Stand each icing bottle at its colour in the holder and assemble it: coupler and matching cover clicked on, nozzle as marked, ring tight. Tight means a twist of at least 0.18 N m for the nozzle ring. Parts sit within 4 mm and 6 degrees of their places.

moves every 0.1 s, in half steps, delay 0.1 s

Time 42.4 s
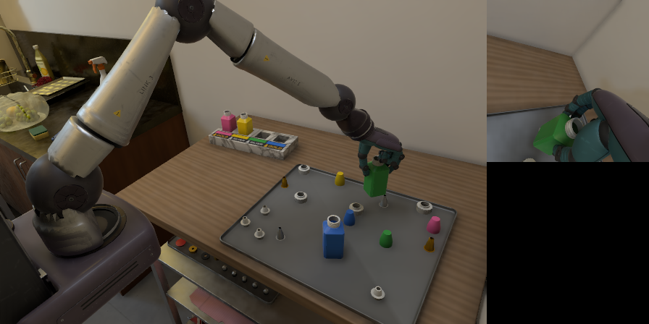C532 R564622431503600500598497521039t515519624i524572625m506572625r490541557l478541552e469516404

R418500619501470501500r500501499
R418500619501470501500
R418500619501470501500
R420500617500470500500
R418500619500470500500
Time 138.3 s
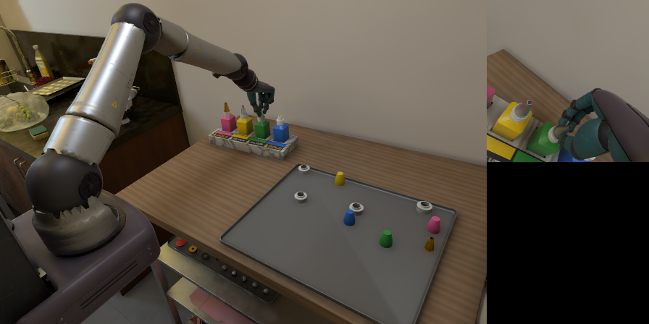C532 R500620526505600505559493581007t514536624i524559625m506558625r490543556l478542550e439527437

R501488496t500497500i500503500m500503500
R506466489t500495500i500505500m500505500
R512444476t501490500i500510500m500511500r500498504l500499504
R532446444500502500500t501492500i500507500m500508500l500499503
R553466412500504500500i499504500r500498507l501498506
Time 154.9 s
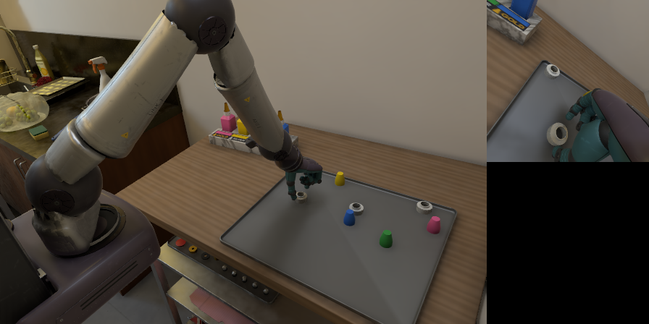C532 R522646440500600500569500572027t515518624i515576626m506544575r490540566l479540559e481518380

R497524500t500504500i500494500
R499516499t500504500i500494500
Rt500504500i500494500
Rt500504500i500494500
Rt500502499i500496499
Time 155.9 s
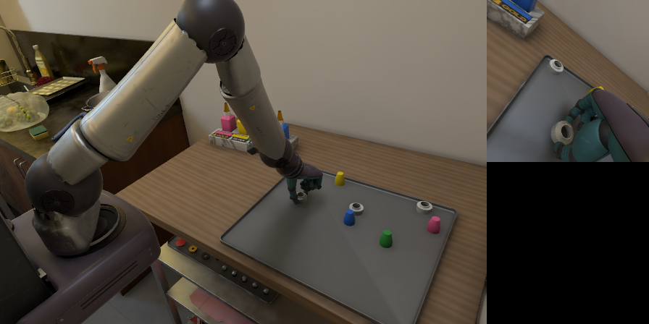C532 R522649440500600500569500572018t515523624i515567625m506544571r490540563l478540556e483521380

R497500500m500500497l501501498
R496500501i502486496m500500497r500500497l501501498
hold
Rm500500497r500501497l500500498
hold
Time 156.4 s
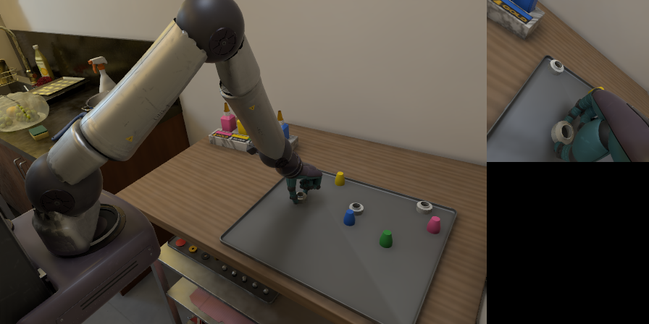C532 R522649440500600500569500572018t515523624i516567625m507544567r490541559l479541553e483521381

Rm500500497r500501498l500500498
hold
hold
R490486513m500501498r500501499l500501499
R482472533500498500500
R467458563500496500500
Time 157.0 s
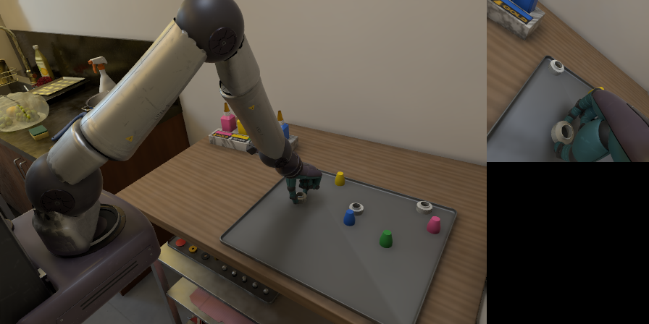C532 R521648441500600500569500572018t515523624i516567625m507545563r490542557l478541551e481519382

R455452590500492500500
R444448610500488500500
R441448618499484499500
R438450621499484499500
R438448621500484500500
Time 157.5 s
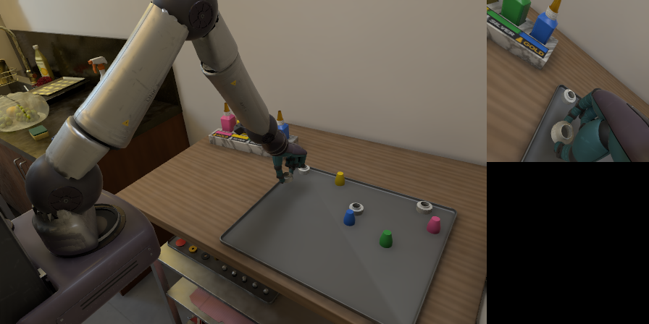C532 R512639461500600500564500577018t515523624i516567625m507545562r490542556l478542551e469513399

R438450621500484500500
R438450621500484500500
R438450621501482499500
R438448621501482499500
R438448621501484499500
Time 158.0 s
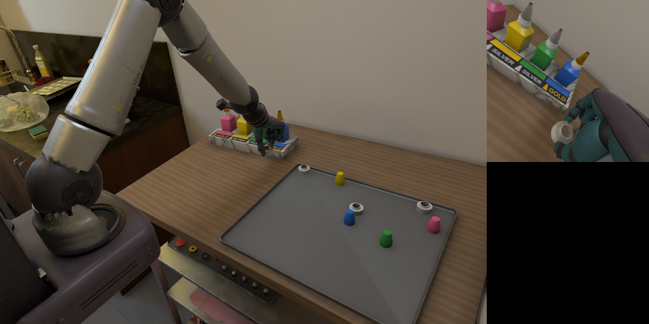C532 R500630485500600499554501584018t515523624i516567625m507545562r490542556l478542551e453511415

R438450621500484500500e425514566
R437450623500484500500t502515496r499501499e429520562
R438450621501484501500e434526559
R438450621501486501500e437530559
R438450621e439536557
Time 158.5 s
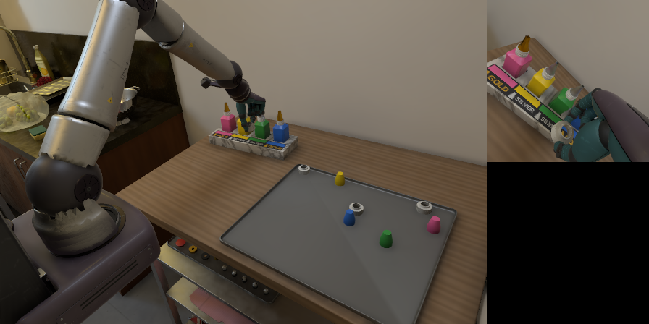C532 R488620510500600499545501589018t516523624i515567625m507545562r490543556l478542551e438514427

R438450621501494499500
R439452620
R439456620
R439466617
R448490600
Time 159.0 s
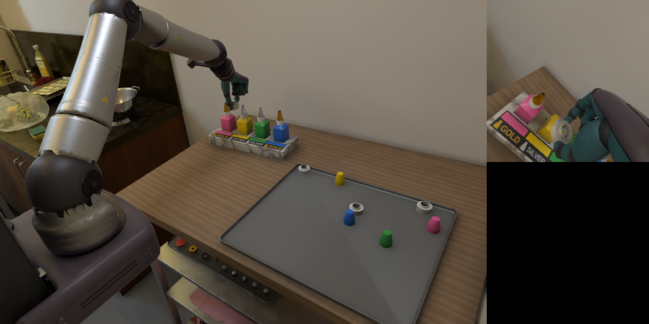C532 R476611535500600500542500591018t516523624i515567625m507545562r489543556l478542551e428525439

R459514577
R475522546
R488514521
hold
hold
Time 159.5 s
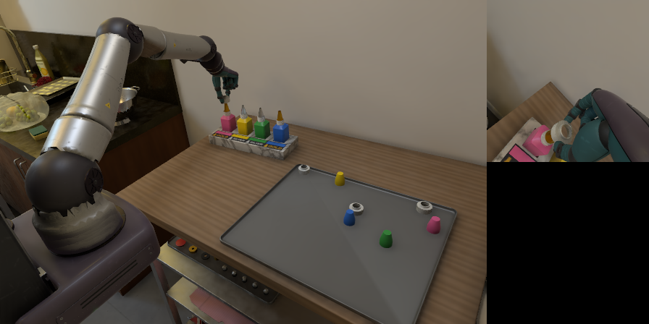C532 R469612548500600500542500591018t516523624i515567625m507545562r489543556l478542551e426534444

hold
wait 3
R503498494
hold
hold
hold
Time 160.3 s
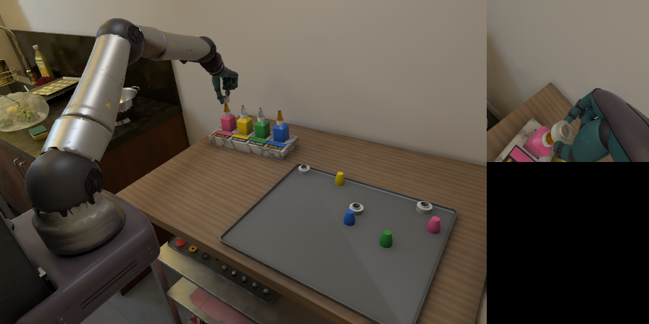C532 R469613548500600500541500591018t516523624i515567625m507545562r489543556l478542551e426534444

hold
R501508496499500499500
R503520494497502497500
R503530494
R501534496
R500534497
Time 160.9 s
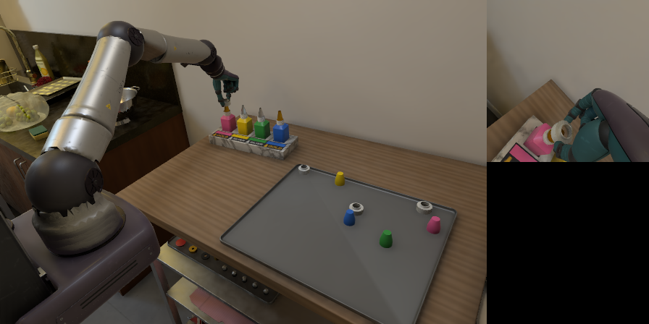C532 R470617548501600499542501591018t516523624i515567625m507545562r489543556l478542551e425536445

R499534496
R499528496
R500522497
hold
hold
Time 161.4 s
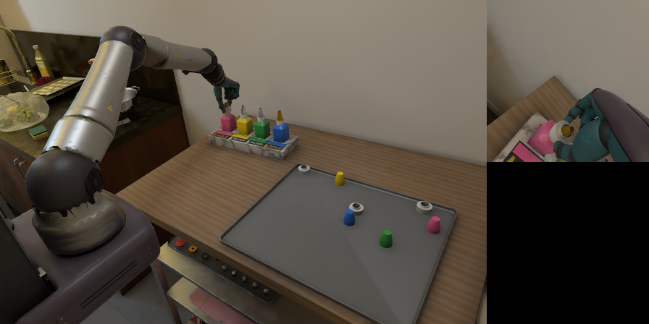C532 R469622548501600498542501591018t516523624i515567625m507545562r489543556l478542551e426539447

hold
Rt500514497
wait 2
Rt501506499i501494499m500500501r500500501l500500501
Rt500496500i500504500m500500502r500499502l500499502
Rt498496500i502505500m500500503
Rt492497500i507503500r500499502l501499502
Rt486502500i513498500m500500502r500500502
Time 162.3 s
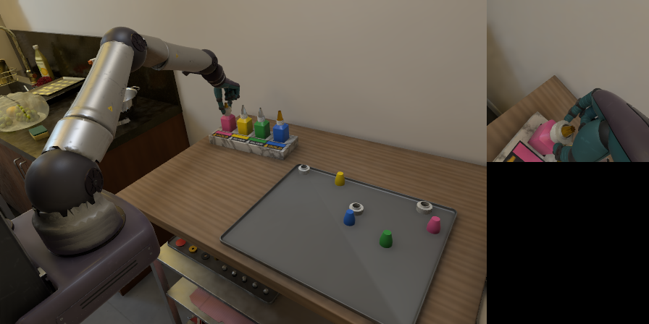C532 R470623548501600498542501591024t514519624i518571625m507545565r490542558l478541553e426539447

Rt484506500i515494500m500499502l501500502
Rt489508500i511492500r500500502
Rt498510500i503491499m500500502
Rt505512500i495488498
Rt509513499i493487497
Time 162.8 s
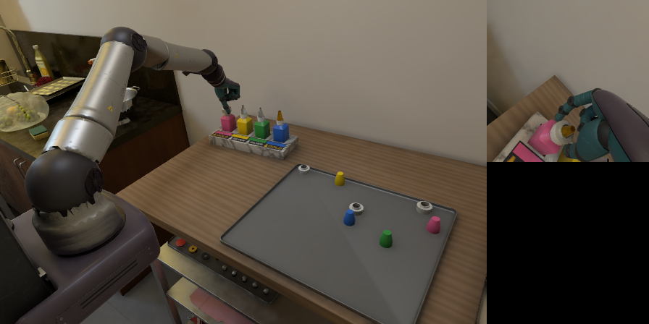C532 R469623548501600499542501591009t500529624i532561625m507544568r490542560l478541555e426539447

Rt510508499i493490497l500500501
Rt511508499i494491497
Ri493491496m500500501r500500501
Rt512509498i493491496
Rt513509497i492491496
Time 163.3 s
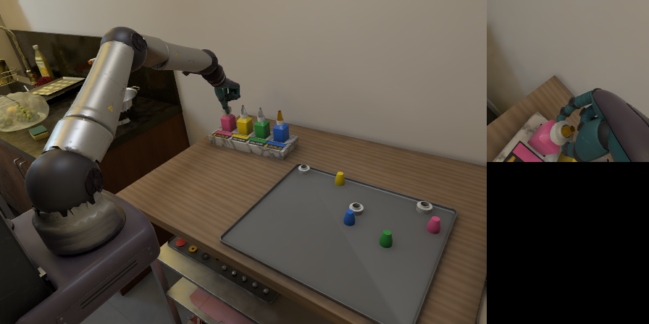C532 R470623548501600499542501591012t504527625i528563625m507545569r490542561l478541556e426539447

Rt513510497i491490496
Rt513511497i492489497
Rt511513497i494488497
Rt509514497
Rt503500500i497501500
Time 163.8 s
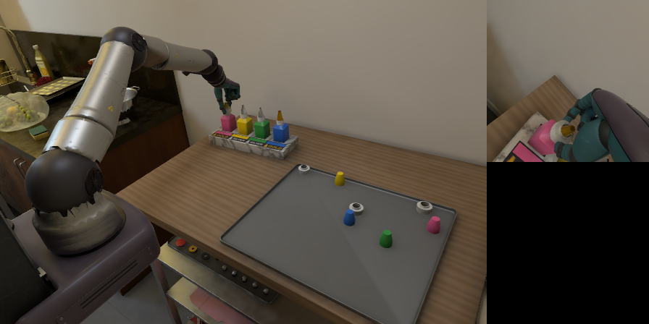C532 R470623548501600499542501591018t517523625i515567626m507545569r490542561l478541556e426539447

Rt502496499i499504499
Rt500496499i499504499
R500500497t495497499i504503499
Rt487500500i511500500
Rt483505500i517495500
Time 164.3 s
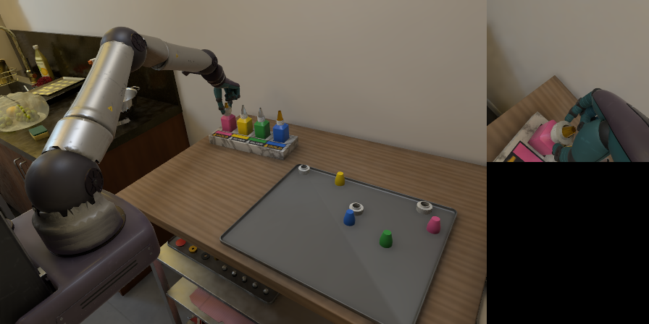C532 R469623548501600499542501591024t512519624i519571625m507545569r490542561l478541556e426539447

R501498496t484508500i515493500
Rt493509500i507492500
Rt502511500i498489499
Rt508513499i493487497
Rt511509500
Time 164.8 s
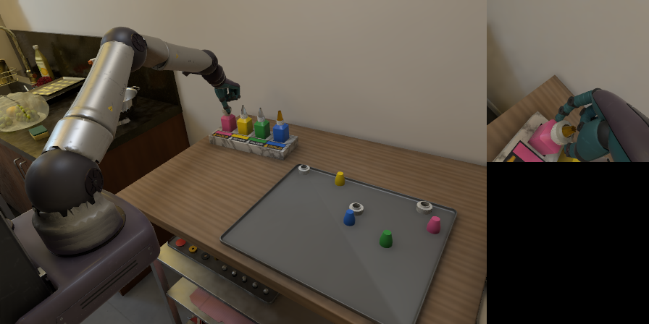C532 R470623548501600499542501591008t500530624i531561625m507545569r490542561l478541556e426539447

Ri494491497
Rt511507499i494491497
Rt511508498i492491496
Rt512508497i492491496
Rt513510497i492490496
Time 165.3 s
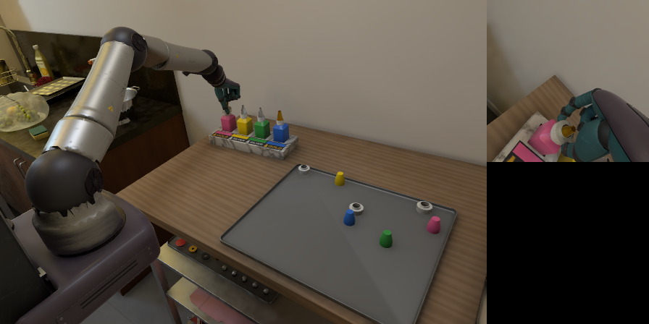C532 R470623548501600499542501591014t506526624i526564625m507545569r490542561l478541556e426539447

Rt512511497i492489496
Rt511512497i493488497
Rt510513497i496488497
Rt504500500i497500500
Rt502497500i499503500
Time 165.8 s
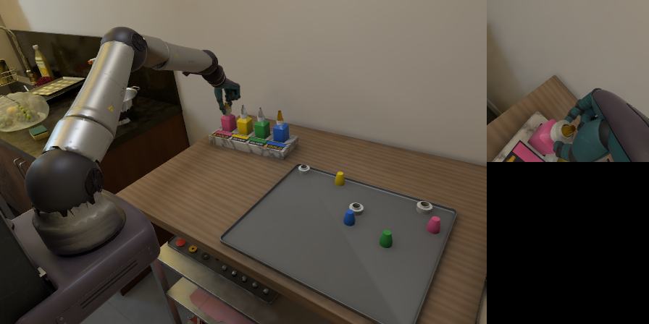C532 R470623548501600499542501591018t518523625i515567626m507545569r490542561l478541556e426539447

Rt501495500i499505500
Rt498496500i502503500
Rt490499500i508501500
Rt483503500i515497500
Rt482507499i516493499
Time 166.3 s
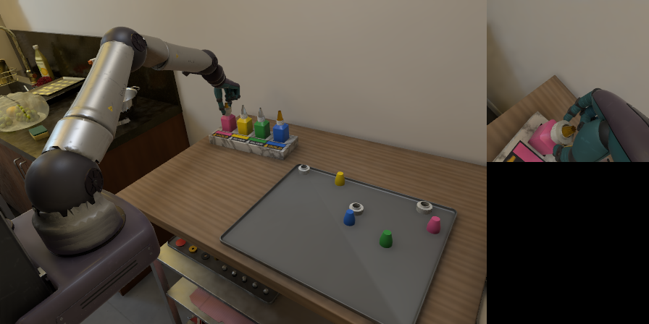C532 R470623548501600499542501591023t509519625i523571626m507545569r490542561l478541556e426539447

Rt489509499i510492499
Rt499511500i502490499
Rt507513500i495488498
Rt509513499i493487497
Rt510508499i493490497
